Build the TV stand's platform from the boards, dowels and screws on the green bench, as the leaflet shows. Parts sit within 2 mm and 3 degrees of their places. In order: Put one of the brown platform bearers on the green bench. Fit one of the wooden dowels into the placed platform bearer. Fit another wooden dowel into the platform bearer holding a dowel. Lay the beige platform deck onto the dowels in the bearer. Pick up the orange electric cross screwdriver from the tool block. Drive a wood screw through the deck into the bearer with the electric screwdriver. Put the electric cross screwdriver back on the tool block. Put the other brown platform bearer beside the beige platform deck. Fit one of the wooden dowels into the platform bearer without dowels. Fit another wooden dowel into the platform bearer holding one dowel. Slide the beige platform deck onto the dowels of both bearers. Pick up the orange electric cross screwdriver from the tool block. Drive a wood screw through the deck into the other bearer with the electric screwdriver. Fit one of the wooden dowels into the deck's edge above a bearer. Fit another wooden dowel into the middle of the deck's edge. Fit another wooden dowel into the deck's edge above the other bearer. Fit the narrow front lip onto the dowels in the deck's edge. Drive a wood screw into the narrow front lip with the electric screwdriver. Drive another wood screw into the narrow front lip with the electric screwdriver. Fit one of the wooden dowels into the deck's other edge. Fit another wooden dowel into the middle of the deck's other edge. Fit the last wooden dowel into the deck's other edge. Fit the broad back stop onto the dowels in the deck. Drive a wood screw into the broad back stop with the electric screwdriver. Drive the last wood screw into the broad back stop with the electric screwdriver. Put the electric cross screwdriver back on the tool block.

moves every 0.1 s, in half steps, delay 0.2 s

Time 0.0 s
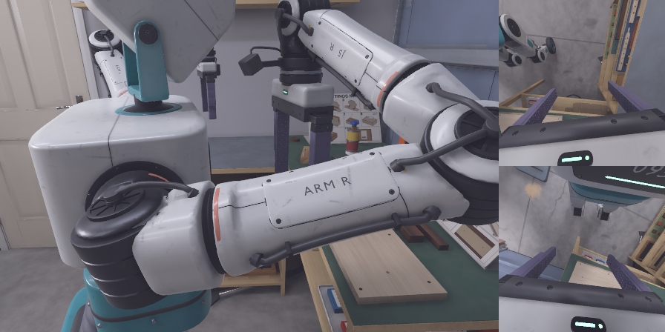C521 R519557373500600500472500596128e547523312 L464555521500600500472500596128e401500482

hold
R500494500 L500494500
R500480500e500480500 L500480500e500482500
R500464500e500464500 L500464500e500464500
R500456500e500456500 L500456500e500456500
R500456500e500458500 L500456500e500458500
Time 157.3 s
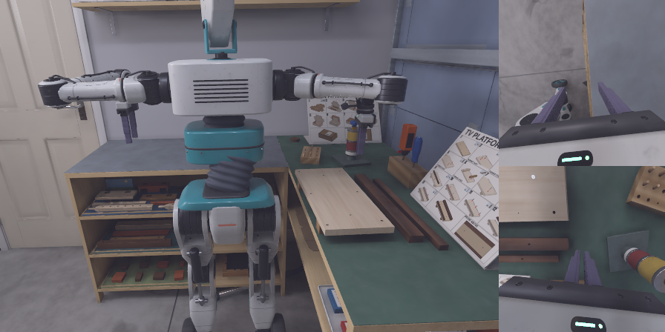C521 R618608565500600500515500599008e607532491 L369594581500600500493500600080e339533512

R536448498500538500500
R536448498500538500505
R536448498499536498500
R536450498499536498506
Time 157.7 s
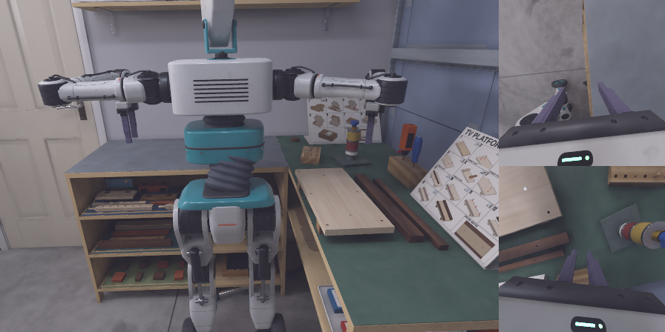C521 R626597565500600501542499591025e607533491 L369594581500600500493500600080e339532512

R538452499500536500500
R540452497500536500506e506480516 Le500502500
R540454497500536500500e505464515
R538458499499536498505e504456517
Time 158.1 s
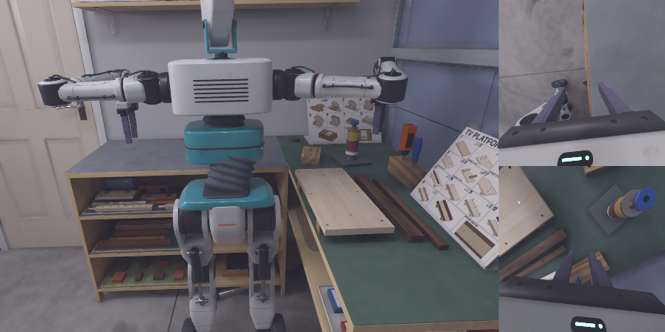C521 R634585564500600501566500575036e609531494 L369594581500600500493500600080e339533512

R541460499499536498500e504456520
R544464499500536500506e504470520
R548470498500536500500e503476519
R553478497499538498506e504482523
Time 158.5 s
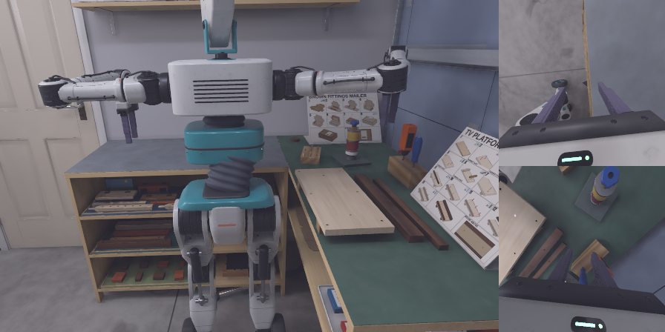C521 R642576564500600500584500554047e610523498 L369594581500600500493500600080e339533512

R556488497500538497500e507490526
R558496497502536499505
R556504497500534500500
R546510498499530498500
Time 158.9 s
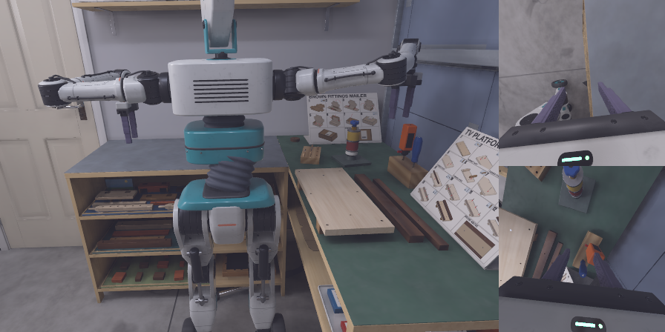C521 R653571563499600500596500528059e611519504 L369594581500600500493500600080e340533512

R530514498500522497500
R516512500500516497500
hold
R501502502500502500503
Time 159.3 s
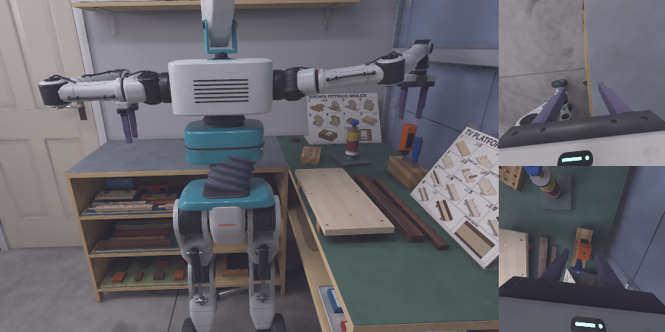C521 R663573563499600500600501507064e613520510 L369594581500600500493500600080e340533512

hold
R500500500
hold
hold
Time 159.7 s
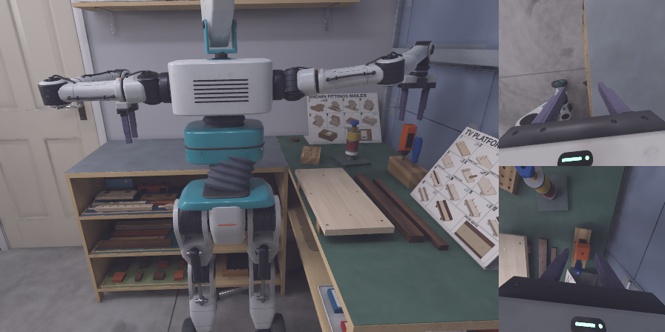C521 R664573563500600500600500503067e613520510 L369594581500600500493500600080e339533512

hold
R499516498
R497532497
R499546498
R500554500
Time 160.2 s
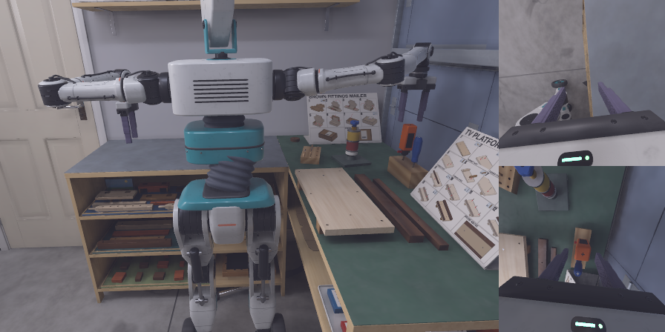C521 R664576563500600500600500503067e613520509 L369594581500600500493500600080e340533512

R500558500
R500558500
R500558500
R500556500e500514497
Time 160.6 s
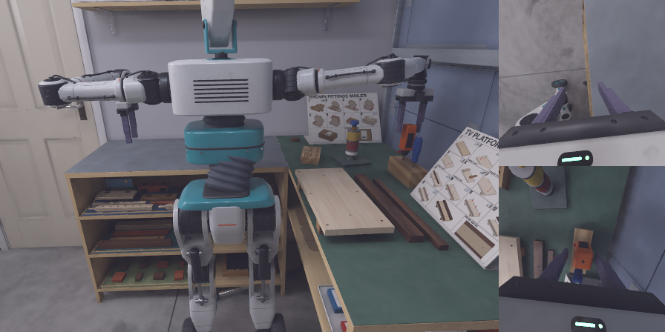C521 R664588563500600500600500503067e612521508 L369594581500600500493500600080e340533512

R500546500
R500534500
R500518500499500498500
hold
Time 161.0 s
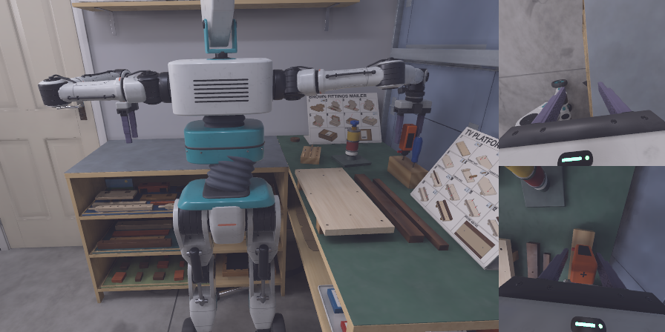C521 R664599563499600500600501503067e613523508 L369594581500600500493500600080e339533512

hold
R500500500500500500460
R500500500500500500460
R500500500500500500460
hold
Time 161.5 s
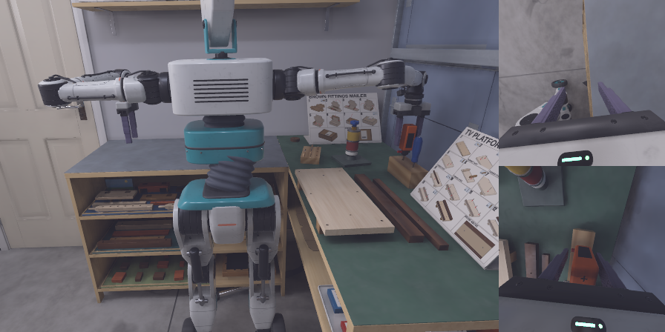C521 R664600563500600500600500503067e613523508 L369594581500600500493500600080e340533512

R500500500500500500460
R502500499500500500490
R500500500500500500490
R500500500500500500490
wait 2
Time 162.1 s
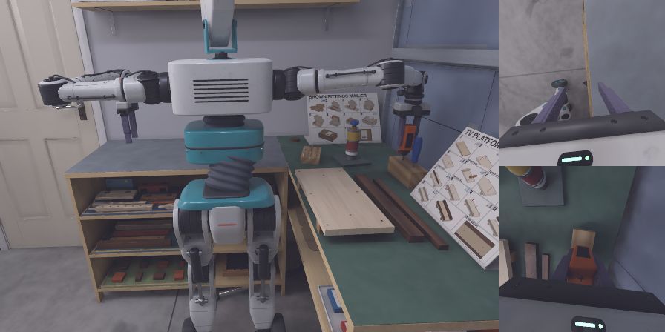C521 R664600563500600500600500503042e613523508 L369594581500600500493500600080e339533512

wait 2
R500482500
R500462500
R499444498
R499434498
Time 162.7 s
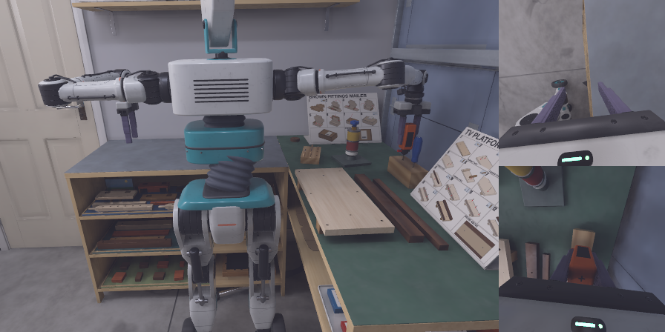C521 R664598563500600500600500503042e613523508 L370594581500600500493500600080e339533512

R500430500
R496430501
R468438512
R436446524
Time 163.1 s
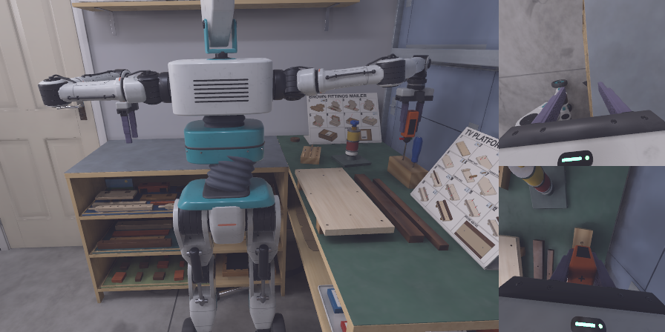C521 R664584563500600500600500503042e612521508 L369594581500600500493500600080e339533512

R417456532e494498481
R409466539
R406472544
R404476548
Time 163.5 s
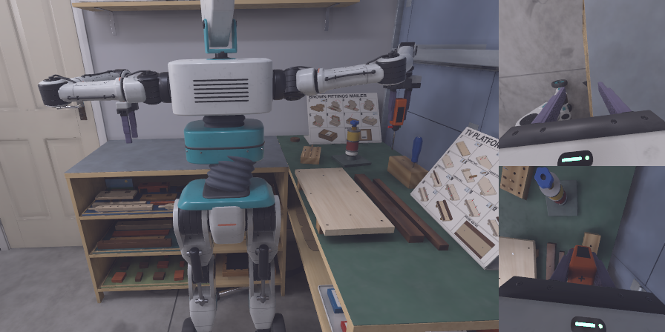C521 R649573568501600500600499503042e611519505 L369594581500600500493500600080e339533512

R407480554e504492523
R409484560498500501500
R411488566
R418492570
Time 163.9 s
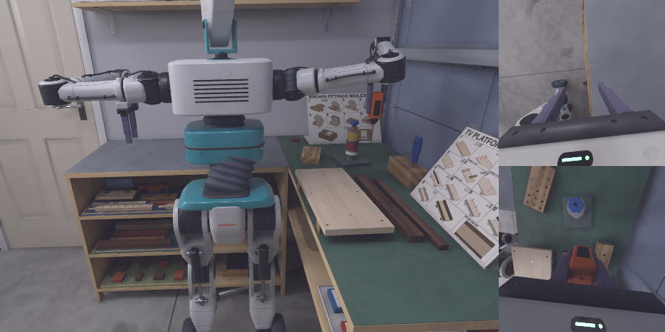C521 R630568579501600499600499503042e612518507 L369594581500600500493500600080e339533512

R424498574
R427506578
R433514584
R440522586
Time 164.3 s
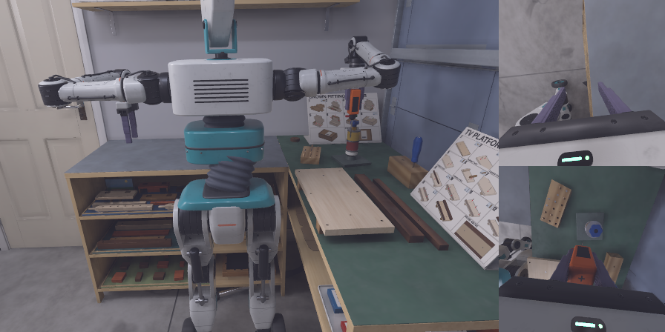C521 R612567594501600499600499503042e614524522 L369594581500600500493500600080e339533512

R447528588e481546601
R452534589500500500500e476528589
R455538589e471516586
R461542589e469512574
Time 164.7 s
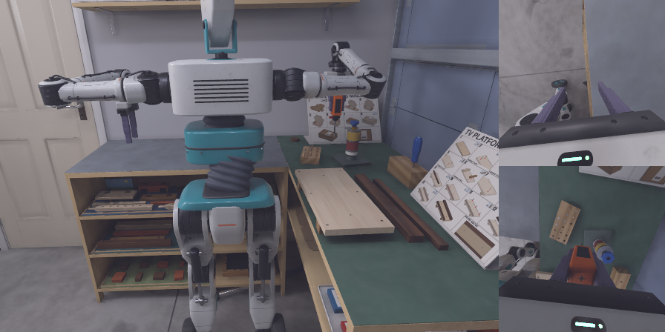C521 R599573613500600498600500503042e612535544 L369594581500600500493500600080e340533512

R467544584e468506567
R473542576e467508560
R481532558e473510545
R489520539e481504530
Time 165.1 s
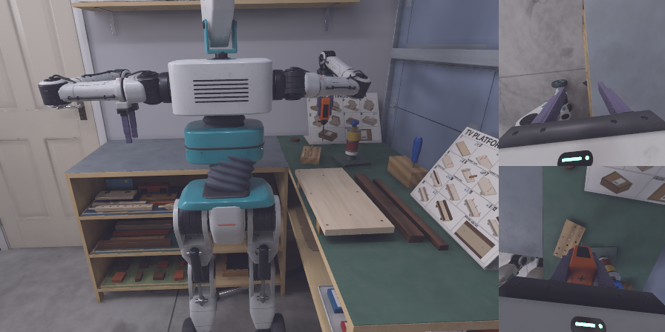C521 R591583632500600497600500503042e605538561 L369594581500600500493500600080e339533512

R496508517
R498500504500500500500
R502498499
hold
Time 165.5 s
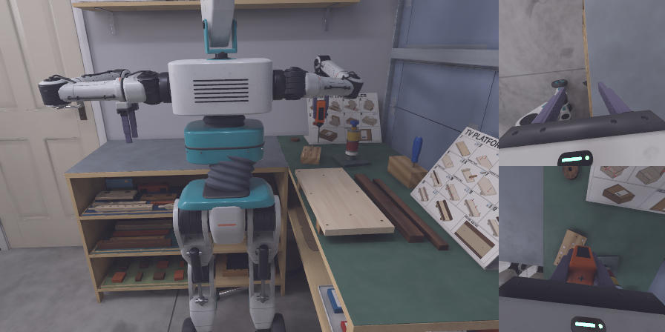C521 R588587639500600498600500503042e601539569 L369594581500600500493500600080e339533512

hold
hold
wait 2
R501510504
R502522509
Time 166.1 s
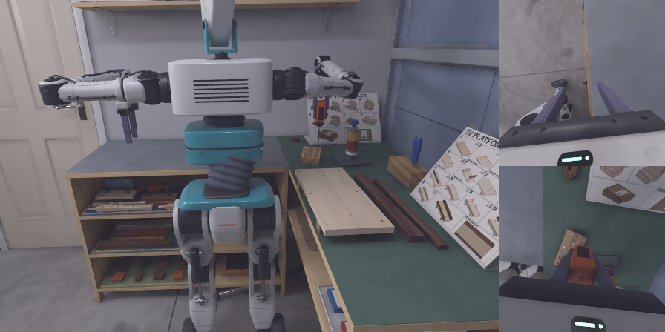C521 R589587639500600498600500503042e601539569 L369594581500600500493500600080e340533512

R501522507
R500514503
R500510500
R500508500
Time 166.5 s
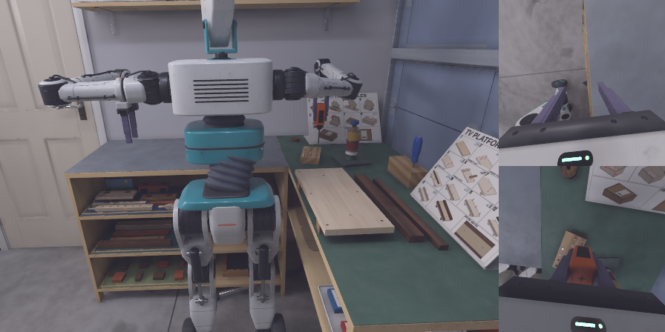C521 R589591640500600498600500503042e600541569 L369594581500600500493500600080e340533512

R500508500
R500512500
hold
R502514499
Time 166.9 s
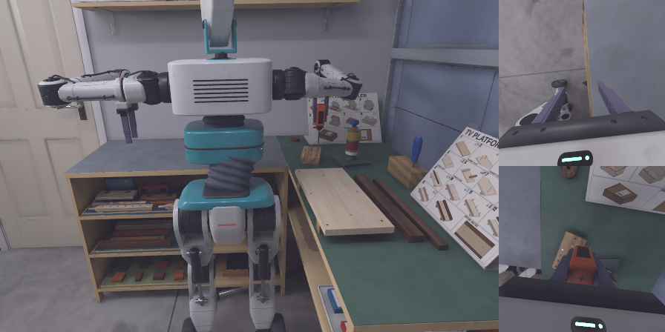C521 R589592640500600498600500503042e600541569 L369594581500600500493500600080e339533512

hold
hold
hold
hold
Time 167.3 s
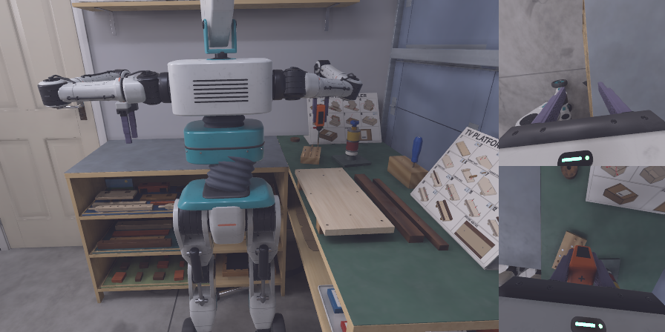C521 R589592640500600498600500503042e600541569 L369594581500600500493500600080e340533512

hold
hold
R502498499
R499486498
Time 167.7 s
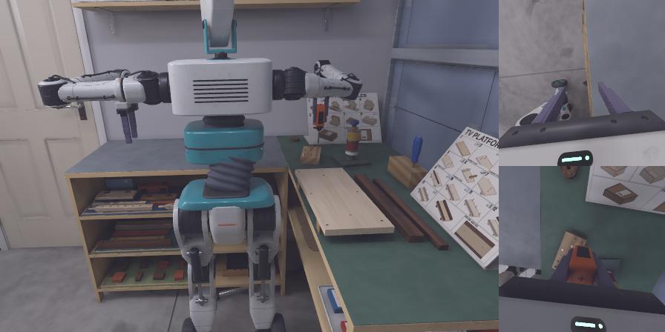C521 R589592640500600498600500503042e600541569 L369594581500600500493500600080e340533512

R500472500
R498462501
R499462498
R497462500
